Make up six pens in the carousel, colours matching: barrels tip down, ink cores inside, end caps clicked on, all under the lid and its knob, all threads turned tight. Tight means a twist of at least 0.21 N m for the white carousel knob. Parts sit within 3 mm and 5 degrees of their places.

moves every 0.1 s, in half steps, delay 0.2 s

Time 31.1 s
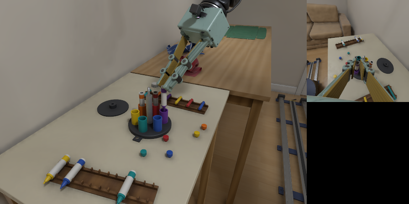C531 R510564385445570456438500578016e584396386

R500530500502500499500
R500526500
R500518500
R500510500
hold
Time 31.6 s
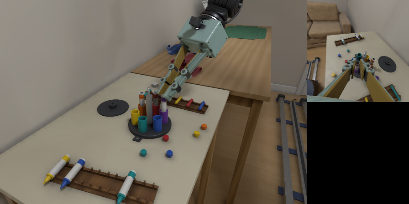C531 R510572385444570456438500578016e581401390

R500502500
hold
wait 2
R500500500500500500510
hold
hold
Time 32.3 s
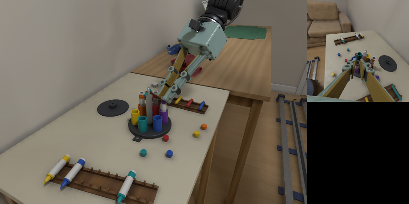C531 R510573385444571456438499578016e581402390

hold
hold
hold
R507482505
R513462509
R511444508
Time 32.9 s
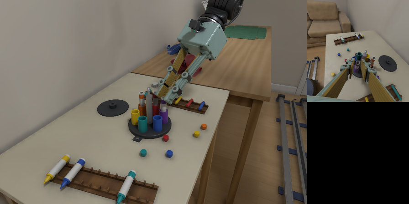C531 R510572385444571456438499578027e581401390

R496440500
R474438488
R458440479497500499504
R439460472496502497500
R431480470496506496500
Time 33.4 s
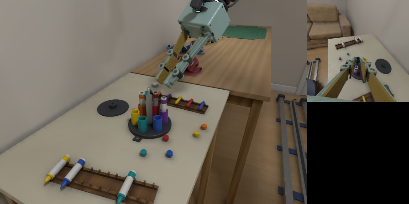C531 R507556384444571457438500579027e585390380

R442494473493512490500
R459500480488520486500
R463506485482530478500
R457512481478536471500
R455514478477540467500
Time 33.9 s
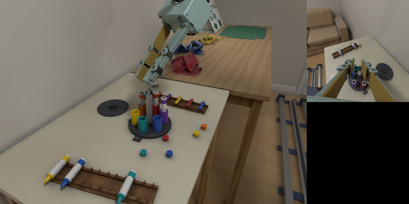C531 R494554378448574458451514586031e578389372

R456514480477542467500
R459516480476544465500
R460518482478542464500
R462518483478542464500
R462518483476542465500
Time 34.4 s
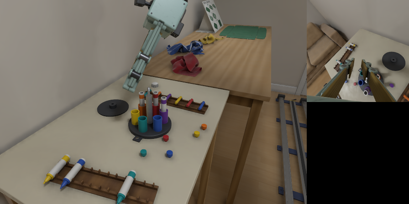C531 R483558373457580458493543590031e568392366

R465516484477542467500
R465516484477542467500
R464518482476542465500
R464520482475544463500
R463522480475546463500
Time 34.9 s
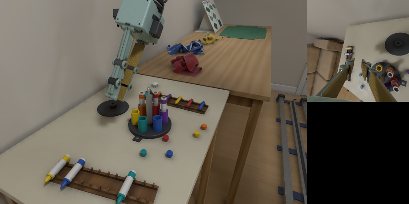C531 R473563368468583455541556572031e558399364

R462522481474548462500
R459522480471548461500
R458524479470550459500
R458526479470550459500
R457528477471550461500
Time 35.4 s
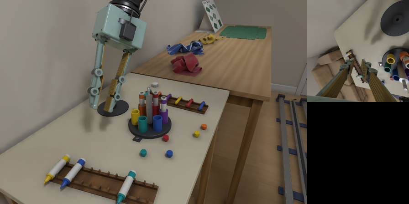C531 R463569363478581446583544533031e546411364

R456530475470550462500
R455532473470550463500
R456536475473546464500
R462536477476540470500
R470536479483530479500
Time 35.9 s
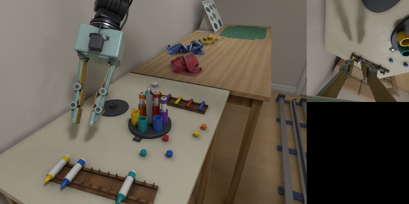C531 R452577357482575436598511485031e535427367

R477536480489518492500
R482532482
R491520491
R498506496
hold
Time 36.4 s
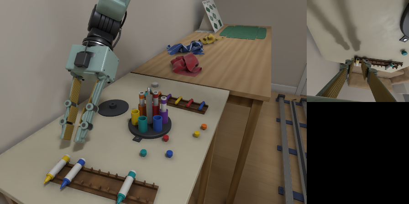C531 R446585352480571432596499471031e530437368

hold
R498508492
R495518485
R492528475
R492528475
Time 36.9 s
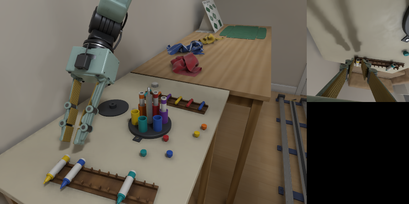C531 R446586351479571432596500470031e529437367

R493524477
R495520480
R496514484
R497508490
R498504496
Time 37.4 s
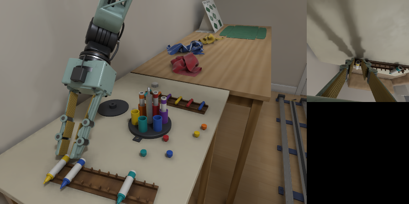C531 R444592345479571432596500470031e526441365

R500502500
R501500502500500500477
hold
R500500500
hold
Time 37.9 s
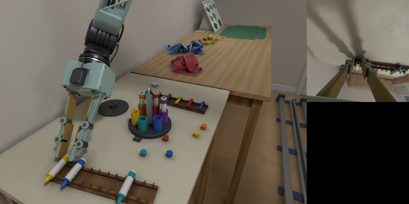C531 R444593345479571432596500470028e526441365

hold
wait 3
R504482503
R509462509
R528446524
R542444539502500499500
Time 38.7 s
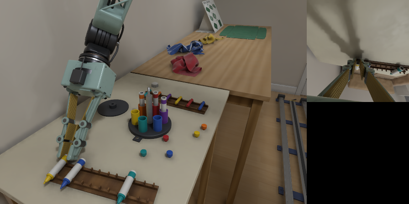C531 R444591345479570432595500470016e527438365

R545454540504500496500
R537466533513502489500
R530478525524504481500
R529478526535508476500
R530476528546510470500
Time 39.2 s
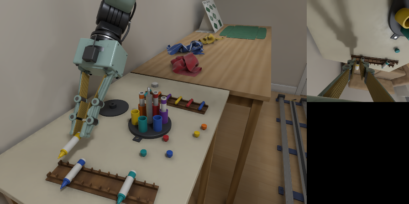C531 R454579353479575437595499468016e536424365

R532476529553512467500
R530476529555512466500
R528476529553512467500
R527478527552512465500
R527480527552512465500
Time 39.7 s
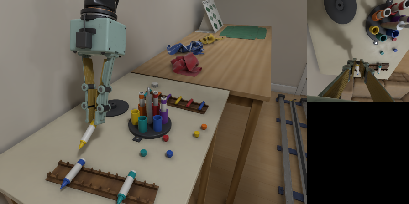C531 R462573361495595471589491455016e540407347

R527480527555514466500
R529478530556514465500
R531474531560514463500
R536476536563516460500
R537474538564516459500
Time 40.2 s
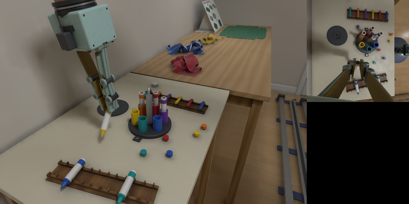C531 R470568368520597511580490440016e533406329

R537476538559514461500
R535480534549510469500
R530490529532506479500
R525498523519502488500
R515502512
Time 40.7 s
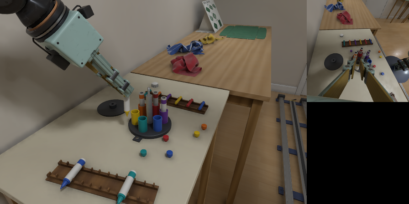C531 R480562377548575545569499428016e522418320

hold
hold
hold
R500508500
R500516500501500502500
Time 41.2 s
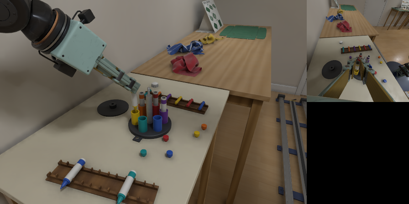C531 R482562379551570549569500428016e521419320

R500524500
R500528500
R500532500
R500530500
R500526500499500503500
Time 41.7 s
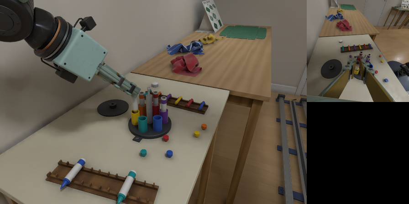C531 R482567380551570550569501428016e518423320

R500520500
R500512500
hold
hold
R500500500500500500510
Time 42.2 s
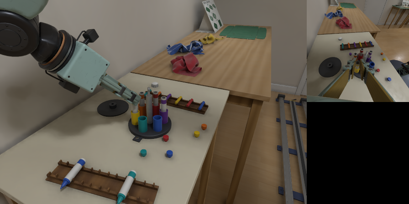C531 R482573380550571549569501428016e517425321

hold
hold
hold
hold
hold
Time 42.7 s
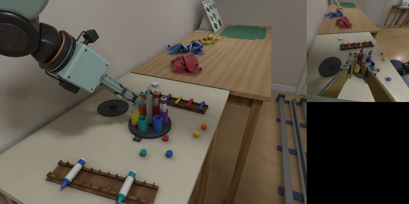C531 R482573379550571549569501428027e517425321

R495482494
R487468488
R484466481498500501500
R484482481496498502500
R484496481487496506500
R483504479479494513504
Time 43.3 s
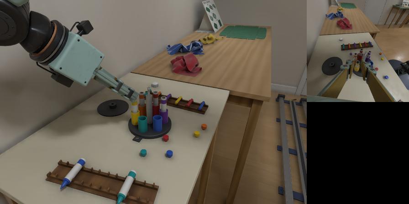C531 R479567376549572549570501428027e519422318

R477510476465492520500
R472518467454488528500
R471518465445486532500
R471520465442484536500
R471518470442484536500
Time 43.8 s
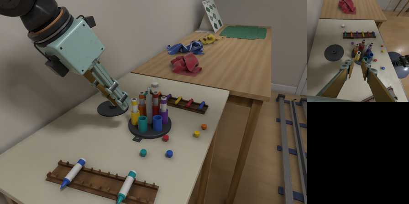C531 R474570369532590528576493436031e527411324

R475516472444486535500
R477514476447488533500
R478516478449490532500
R478516478451490531500
R478516478451488531500
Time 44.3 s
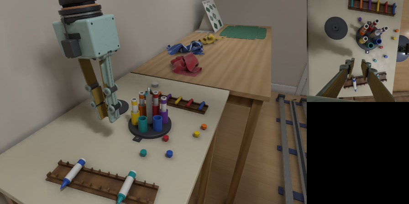C531 R467575361506599489587489451031e537405339

R478518473448488530500
R475522472446488531500
R473522473447488533500
R475524472451488531500
R480524474459492525500
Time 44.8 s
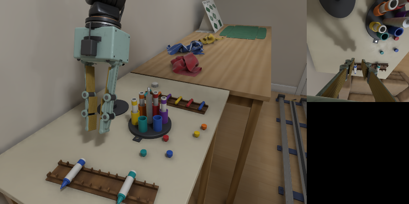C531 R461580354487586450594494465031e538416358

R482526478471496517500
R489520483483498511500
R494512492
hold
hold
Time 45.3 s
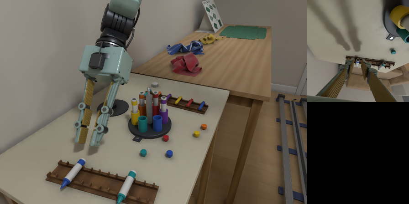C531 R457585349480572433596500471031e534430367

hold
R500508491
R497518481498500501500
R494526474
R493530472
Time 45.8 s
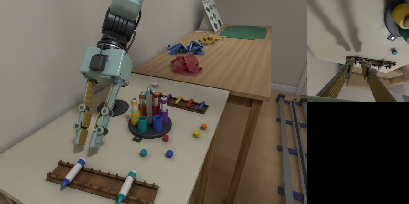C531 R457586347479571433596500471031e533431367

R494526474
R494524479
R496514487
R498508492
hold
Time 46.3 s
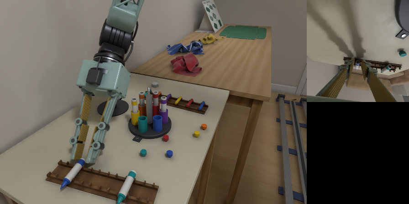C531 R455593341479570432596500471031e529435365

hold
hold
R500500500500500500477
hold
hold
hold
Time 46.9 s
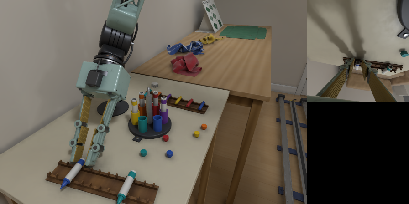C531 R455593341479571432596500471029e529435365

hold
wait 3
R503482501
R507464505502502499500
R518456513509502496500
R528462520517504489500
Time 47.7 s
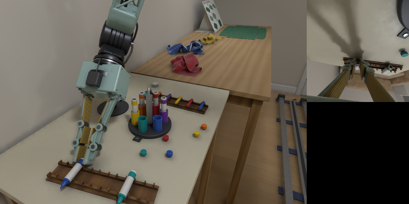C531 R455591341479570432596500470016e531432364

R539466525529508478500
R548464529542512472500
R549466531549512469500
R544470529550510466500
R540474527548510467500
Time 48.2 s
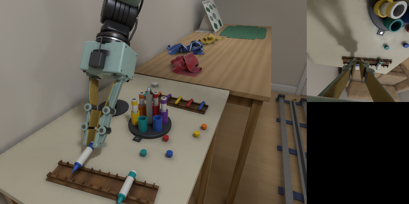C531 R465581347484585450592495462016e539411353

R538474526546510468500
R538474526547510470500
R535476525547510470500
R537478524547512470500
R540476527548512467500
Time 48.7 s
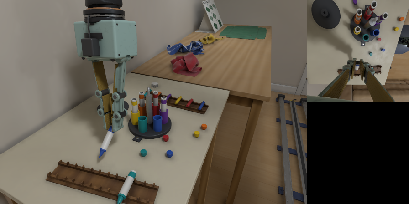C531 R475574354504599486586490449016e542399335

R542474530550512466500
R548470534557514462500
R556468539563516460500
R556468539561514461500
R555470537554512464500
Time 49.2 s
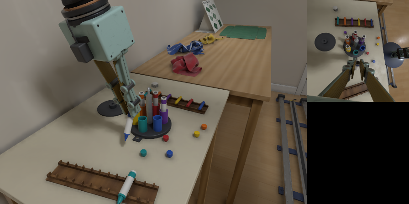C531 R487567362530592523576492435016e535401321

R550482533540508473500
R541494529526504485500
R527500518512502492500
hold
hold
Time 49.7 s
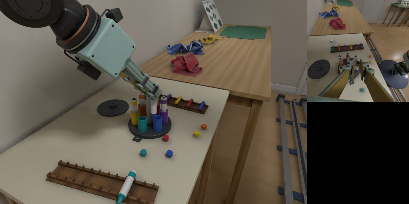C531 R500562370550572548569500428016e528408316

hold
R500508500502500499500
R500516500
R500526500
R500530500
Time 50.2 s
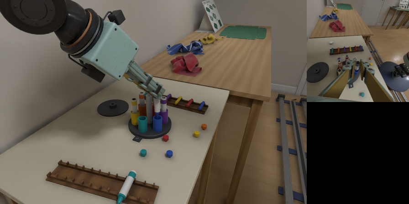C531 R500563371551571548569500427016e527410316

R500532500
R500530500
R502524499
R502520499
R500512500499500503500
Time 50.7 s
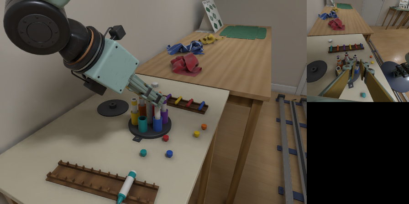C531 R500570371552570549569500427016e523415316

R500506500
R500502500
hold
hold
R500500500500500500510
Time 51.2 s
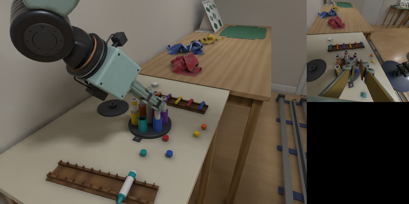C531 R500573371551571549569500427016e523415317

hold
hold
hold
hold
hold
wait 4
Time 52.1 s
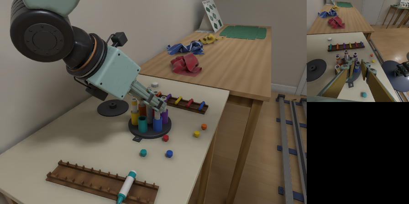C531 R500573371551571549569500427027e523415317

R494482492
R487464487
R487464482498500501500
R491484482495498503500
R493500477484496508500
R494508470472492516504
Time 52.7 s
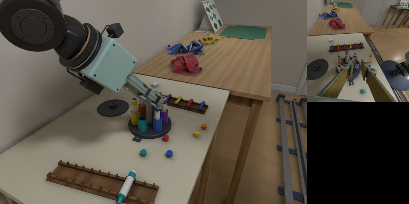C531 R498567368550572548569500428027e525411314

R494514465457488526500
R491518460447486533500
R489518465444486535500
R488518468445488534500
R491514473451488531500
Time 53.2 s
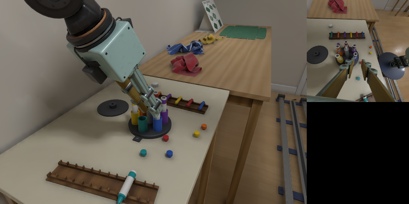C531 R496571359532591528577493436031e538397321

R493510477455490527500
R492512479459492525500
R493514481459492525500
R496512482461490524500
R494512483461490524500
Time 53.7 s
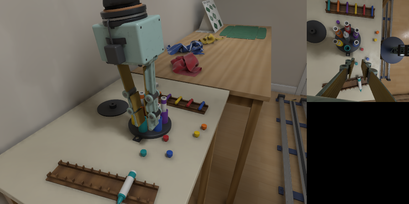C531 R494574352509599495585490448031e548392334

R493512481461492524500
R494514479461492524500
R493516477459490525500
R492520475455488527500
R491520473452488529500
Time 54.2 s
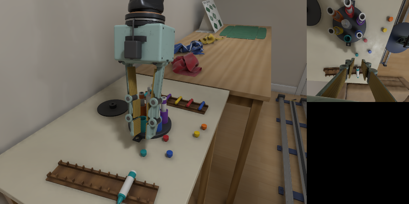C531 R493578347492593464591492459031e550398350

R490522471454490530500
R492526475464494522500
R495524480476496514500
R496516488
hold
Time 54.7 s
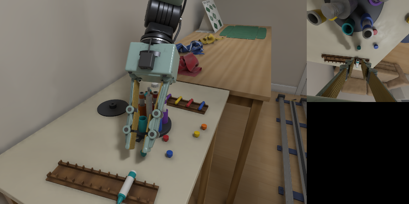C531 R491583340480574436595499470031e546414368

hold
hold
R498508492498500501500
R495518482
R494528474
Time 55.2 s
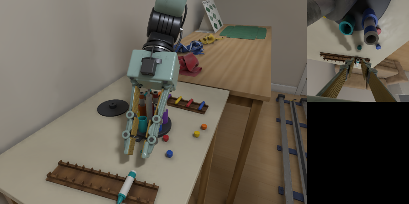C531 R490585339479571433595500470031e545416369

R494528474
R493526477
R495522480
R497514486
R498508492
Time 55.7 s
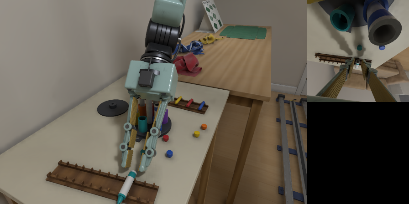C531 R489591333479571432596500470031e539421367

R498502496
hold
hold
R500500500500500500477
hold
